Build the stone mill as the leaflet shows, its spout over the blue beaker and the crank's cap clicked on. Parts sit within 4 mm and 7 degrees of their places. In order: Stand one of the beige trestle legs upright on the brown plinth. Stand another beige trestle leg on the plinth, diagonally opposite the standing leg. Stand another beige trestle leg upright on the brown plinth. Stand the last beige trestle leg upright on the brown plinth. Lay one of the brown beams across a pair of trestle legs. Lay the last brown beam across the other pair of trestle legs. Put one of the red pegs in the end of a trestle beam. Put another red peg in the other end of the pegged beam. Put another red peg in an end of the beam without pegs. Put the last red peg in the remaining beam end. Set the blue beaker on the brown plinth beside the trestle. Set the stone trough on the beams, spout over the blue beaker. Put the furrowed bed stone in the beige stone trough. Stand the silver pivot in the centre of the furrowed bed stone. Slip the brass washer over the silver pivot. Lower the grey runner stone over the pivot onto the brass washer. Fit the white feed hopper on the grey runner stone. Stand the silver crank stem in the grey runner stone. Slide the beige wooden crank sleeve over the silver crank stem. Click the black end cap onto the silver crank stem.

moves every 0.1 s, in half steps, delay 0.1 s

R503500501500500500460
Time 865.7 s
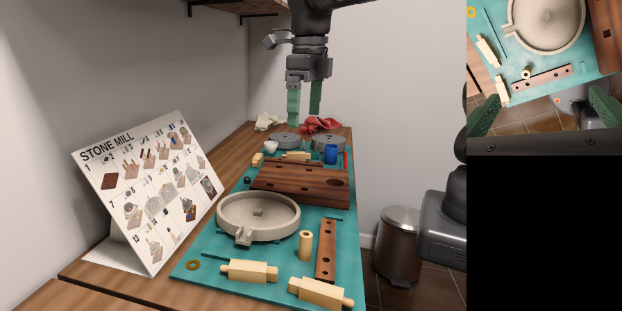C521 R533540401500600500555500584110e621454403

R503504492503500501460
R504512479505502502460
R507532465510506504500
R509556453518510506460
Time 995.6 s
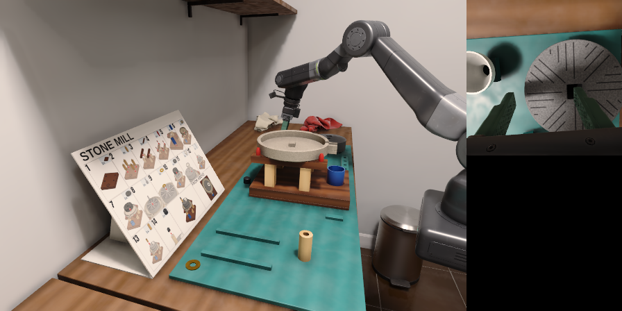C521 R549597564481598506530500595072e594500483

hold
hold
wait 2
R500498496
R498498494
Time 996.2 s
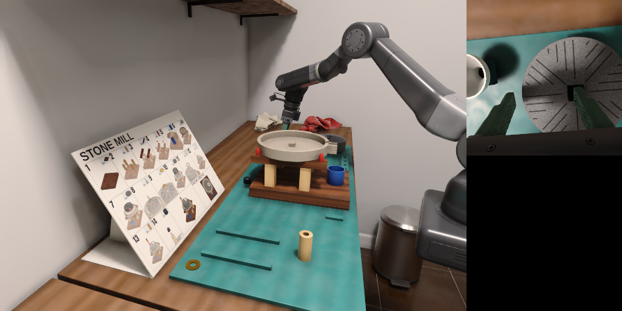C521 R549599564480598506532500595072e594501483

hold
hold
hold
R502502499
R503508501502498499500
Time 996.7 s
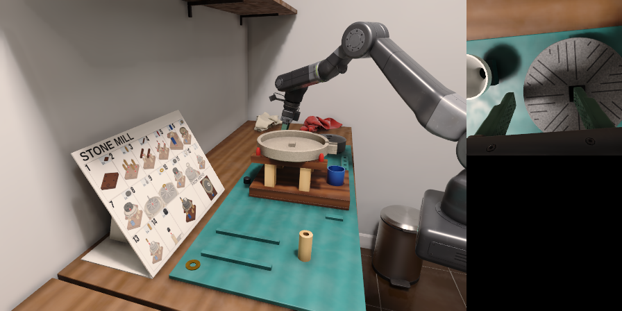C521 R549599564480598506532500595072e593501483

R502510499
R501506497
R503502497498500496500
R505500496496500491500
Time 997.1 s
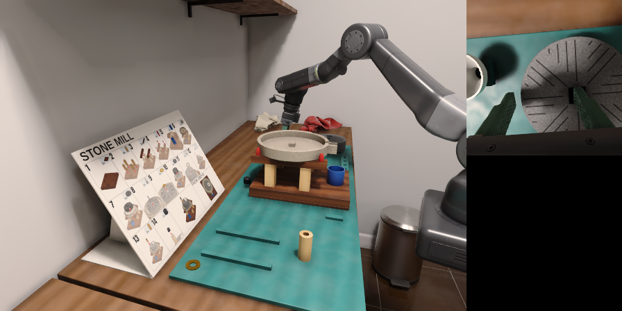C521 R549602564482598506531500595072e593502484

R503500497496500484500
R503500497494500481500
R501502497493500479500
R501502497494500481500
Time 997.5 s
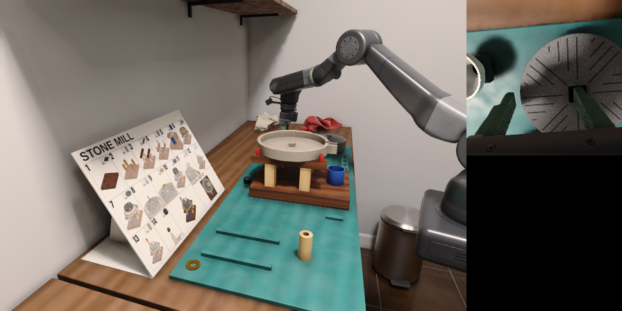C521 R549602564493600503531500595072e590506485

R501506497495502489500
R501508497
R499516498500500500500
R499522498
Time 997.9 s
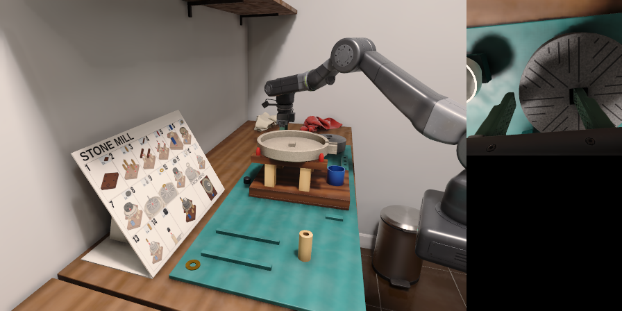C521 R549604564500600500532500595072e587511486

R499522498
R499516498
R501508497
hold
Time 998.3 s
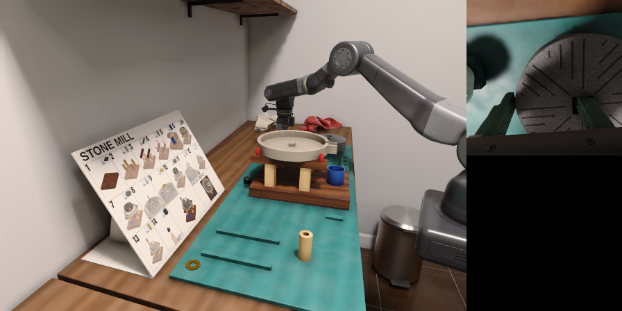C521 R549609564500600500532500595072e586514487

hold
R499496498500500500460
R499498498500500500460
R500498496500500500460
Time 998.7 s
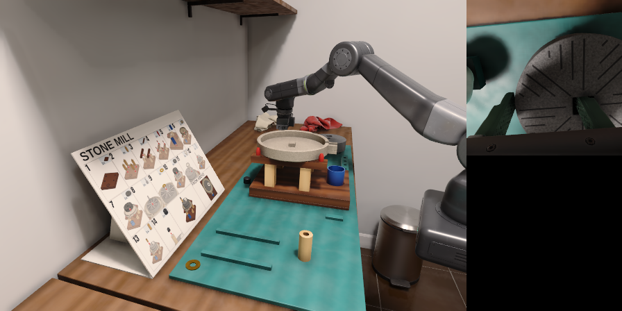C521 R549608564500600500532500595072e586514487

R500498496
hold
R501498497500500500460
R501498497500500500490
R501498497500500500490
R499498498500500500490
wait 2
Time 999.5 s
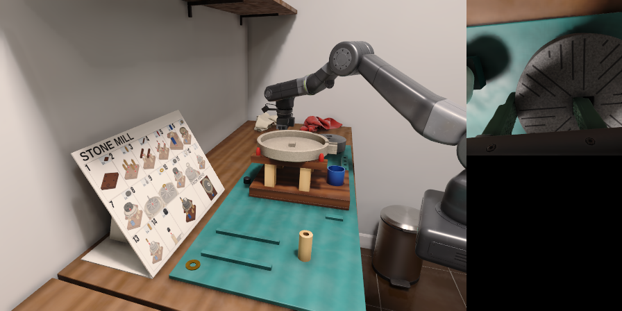C521 R549608564500600500532500595061e586514487

hold
hold
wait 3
R501496497
R501482497
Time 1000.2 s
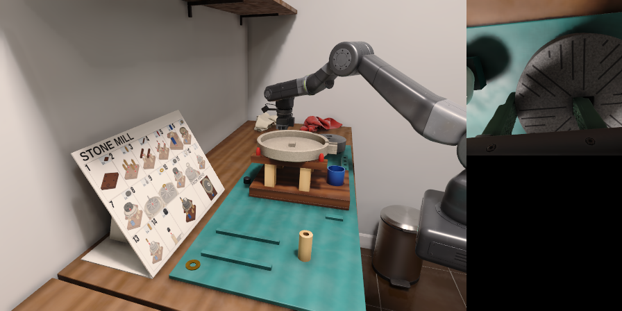C521 R549608564500600500532500595061e586514487

R501464497
R500438500
R501412502
R501386497
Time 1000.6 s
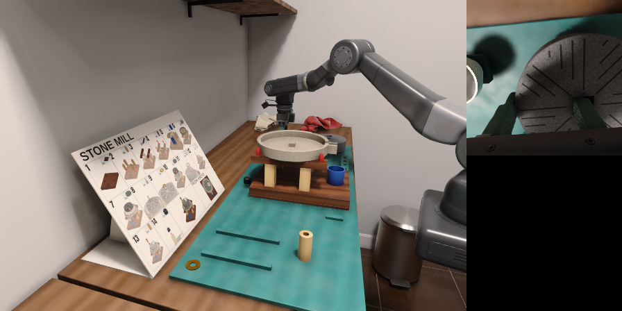C521 R549602564500600497532503595061e587512486

R500380489
R497388471
R494404450
R493422425
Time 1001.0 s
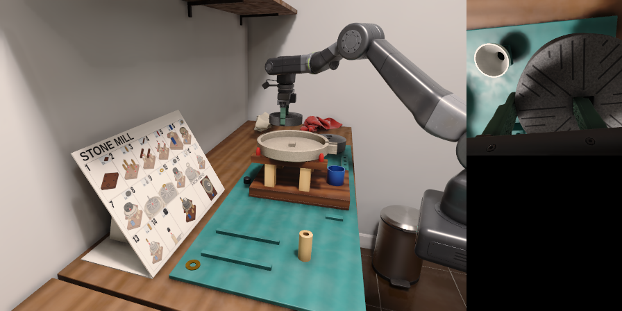C521 R549580560499600498532502595061e590502481

R489444407
R489462396
R489472396
R489476396
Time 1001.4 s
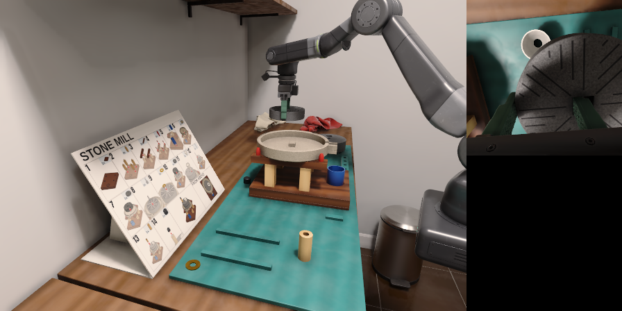C521 R546571540499600498532502595061e593485467

R488476394
R488476394
R488474394
R489474396
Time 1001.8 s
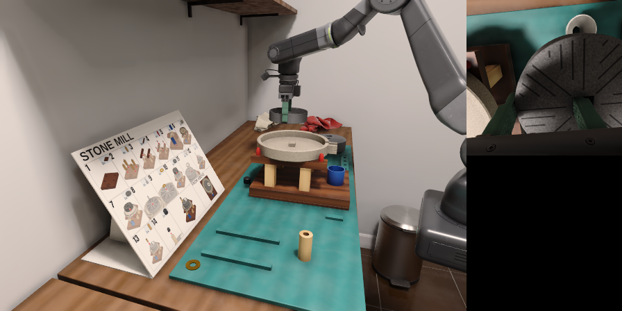C521 R544569517499600498532502595061e596474452

R489476396
R490476394504500498500
R488476394
R489476396
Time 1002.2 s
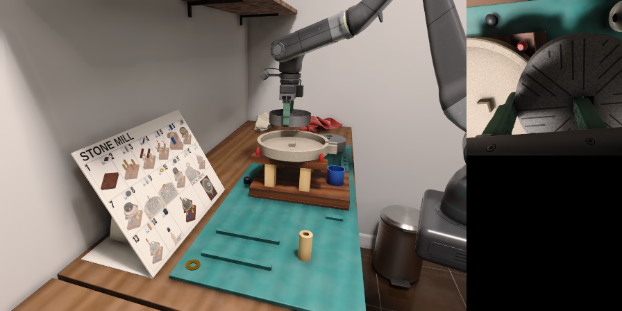C521 R541565494500600499532502595061e600466438

R489478396
R490480398
R490486402
R492498419
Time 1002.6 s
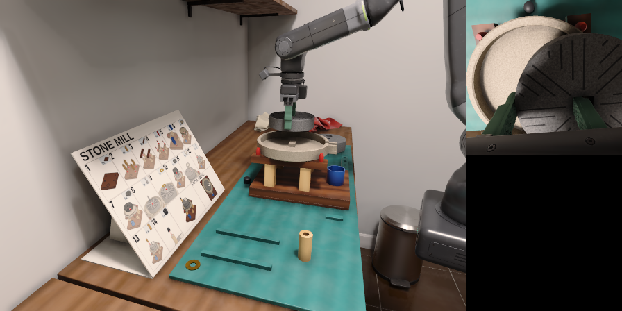C521 R539563472500600499532501595061e605461426

R494510438
R497516462
R499516483
R503506497
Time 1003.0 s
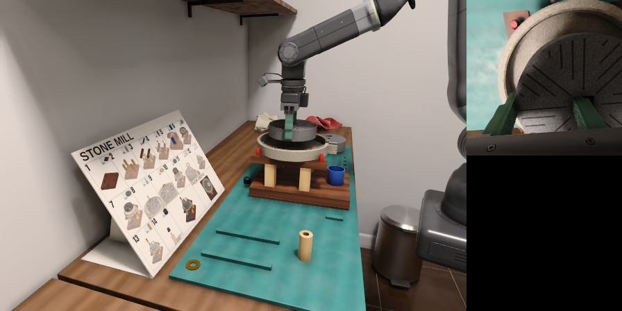C521 R537567460500600498532502595061e606459421

R503494501
hold
R503488501506500498500
hold
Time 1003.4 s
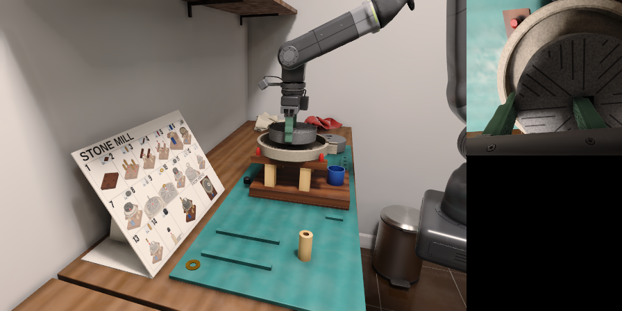C521 R537568460500600498532502595061e605460421

hold
R503490501506500500500
hold
R504492500
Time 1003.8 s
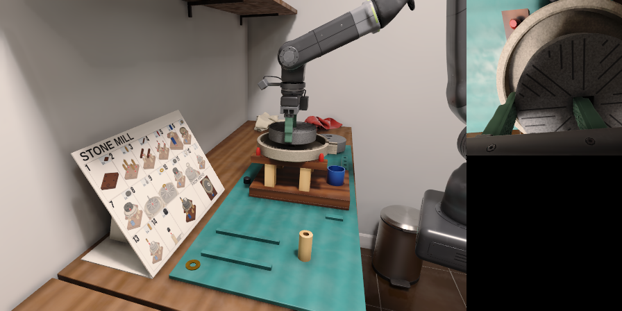C521 R537568460500600500532500595061e605460421

R506496504506500498500
R505498507507500497500
R504500505
R503502501
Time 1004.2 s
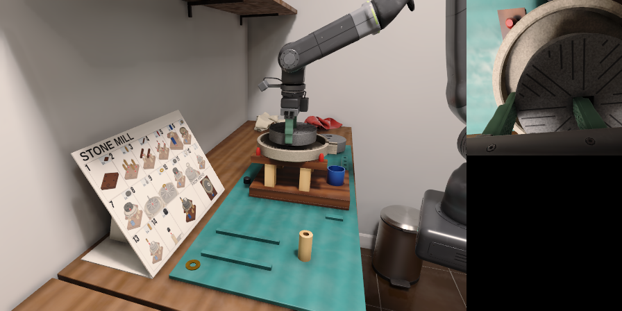C521 R537570461501600501532498595061e604460421

R504506500
R504508500
R503508501
R503504501
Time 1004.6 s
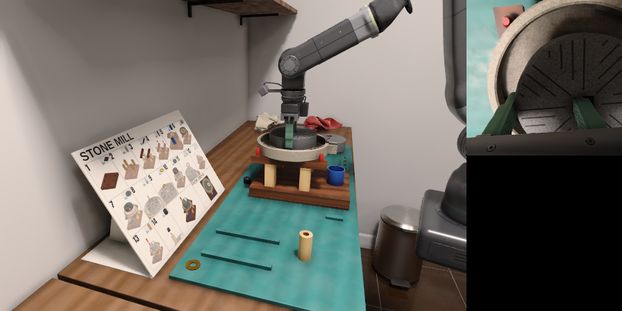C521 R538574461501600501532498595061e602461422

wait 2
R503492501504500498504
hold
R503500501500502500510
hold
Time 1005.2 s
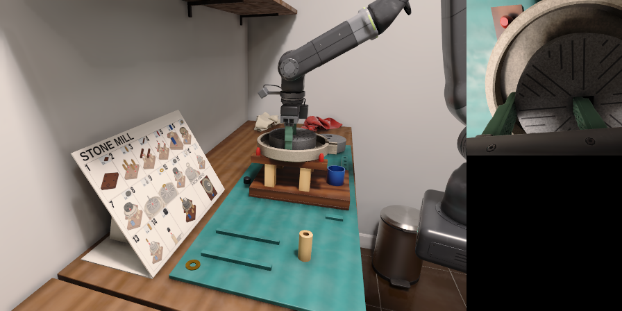C521 R537575461501600502532498595061e602461422

R504502500500500500500
hold
R504498498
R502488499
R502474499
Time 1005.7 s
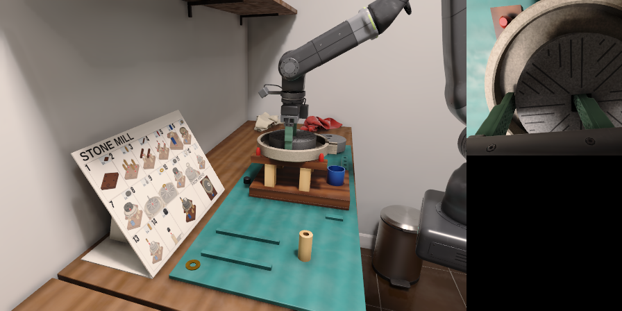C521 R538574461500600501532499595072e602461422

R504458498
R505446502
R512438523
R519440551500500500460
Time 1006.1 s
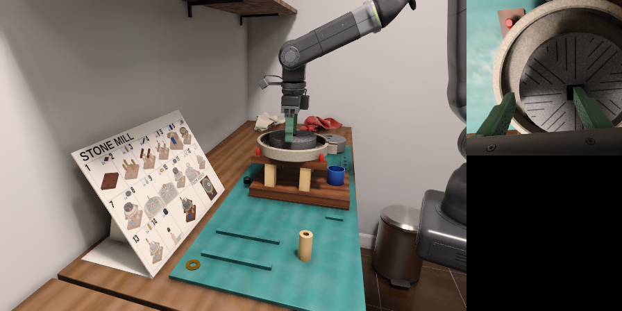C521 R538565462500600501532499595071e608459421

R528468577500500500460
R536498596500502500460
R536518602
R538524601
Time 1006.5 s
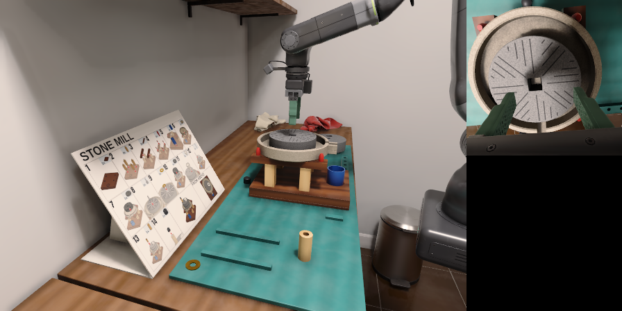C521 R543559476500600501533499595071e609459426

R538524601500502500477
R538524601
R536524602
R537524599
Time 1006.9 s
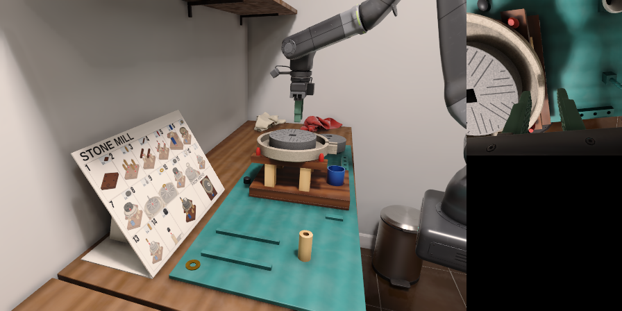C521 R551565499500600500534500594030e605463437

R537524599502502499500
R537524599
R538524601
R537526599501502502500
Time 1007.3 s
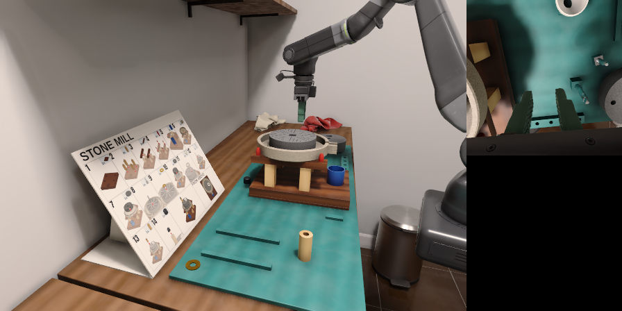C521 R559570521501600500535500594028e603470451

R535538594
R531552585
R524570564
R516580543502502499500
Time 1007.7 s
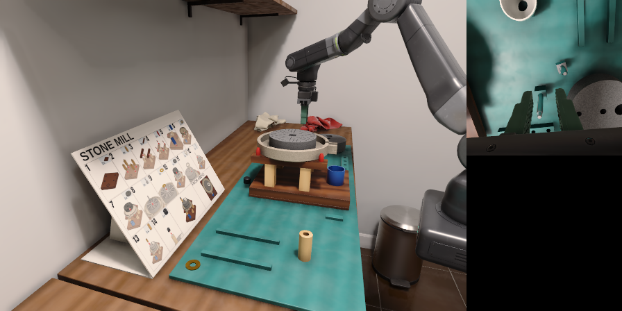C521 R567581544500600500535500594028e601482470

R508568520
R502548506
R501522497
R501506497
